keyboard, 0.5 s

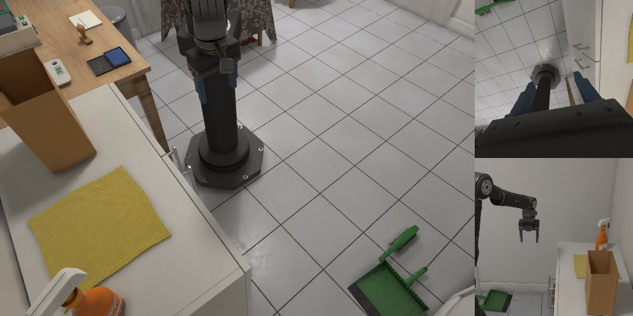R -67 500 581, 0 100 0, -81 1 -59, 77. Camera 1490, -3 80 60, 100 4 0

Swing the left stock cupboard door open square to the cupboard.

> a37 f69 s19 q40 x15
